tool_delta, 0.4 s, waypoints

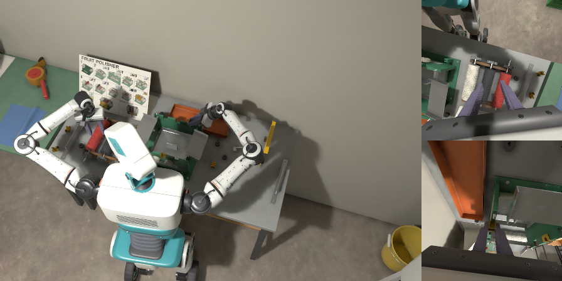R -72 1690 1149, -64 74 20, -30 0 -95, 18. L -532 1617 1036, 0 100 0, -99 0 -11, 50. Base. Camera 1832, 2 85 52, 100 -2 0

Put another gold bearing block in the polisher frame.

R507500508500501499482 L500500500 B500500500
